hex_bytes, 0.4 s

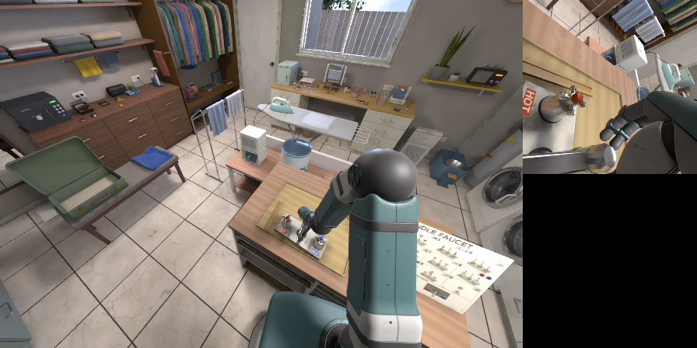R 217 768 427, 27 96 9, -32 0 95, 41, tips 15 19 125, 24 75 126, 6 75 125. Base. Camera 941, 0 71 70, 100 0 0

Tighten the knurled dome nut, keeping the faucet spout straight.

8008008007F680A7F6AD380183C8008007C28008007CE7FF800800800
